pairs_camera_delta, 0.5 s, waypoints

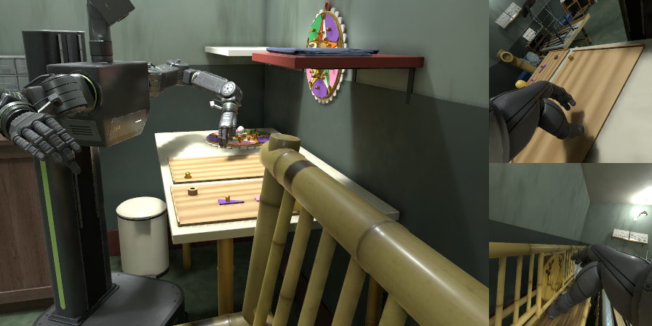R -263 -5 634, 69 73 1, 32 -30 -90, 81, tips 13 -10 103, 18 89 104, 3 90 105, -11 90 102, -24 88 86. L -75 -74 1546, 0 96 29, 15 -29 94, 35, tips 13 -16 105, 20 -63 106, 5 -63 106, -8 -34 56, -18 -33 50. Base. Camera 437, 1 -96 -29

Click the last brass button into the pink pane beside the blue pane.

R: position x=+0 y=+0 z=+0 index index_x=+0 index_y=+0 index_z=+0 ring ring_x=+0 ring_y=+0 ring_z=+0 | L: position x=-86 y=+55 z=-184 rotation rx=-0.7 ry=+28.3 rz=+9.1 grip=-1 thumb thumb_x=+0 thumb_y=+0 thumb_z=+0 middle middle_x=+0 middle_y=+0 middle_z=+0 ring ring_x=+0 ring_y=+0 ring_z=+0 little little_x=+0 little_y=+0 little_z=+0 | base forward=+0 left=+0 turn_left=+0.0
